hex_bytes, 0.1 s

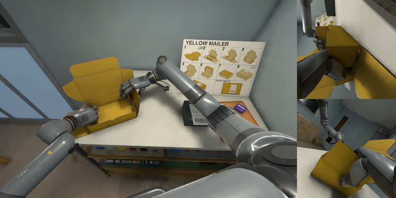R -98 514 441, -53 82 -22, -76 -57 -31, 56, tips 17 10 124, 27 83 124, 6 83 124, -16 83 121. L -297 568 379, -29 62 73, -93 2 -38, 0, tips 16 -40 123, 24 -55 125, 6 -52 124, -13 -54 120. Base. Head -17 50. Camera 592, 0 77 64, 100 0 0

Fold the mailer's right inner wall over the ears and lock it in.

7F27937727F77F7818772800800800800800800800800800800800800800800800800800800FFF800800800800800800800800800800800800800800800800800
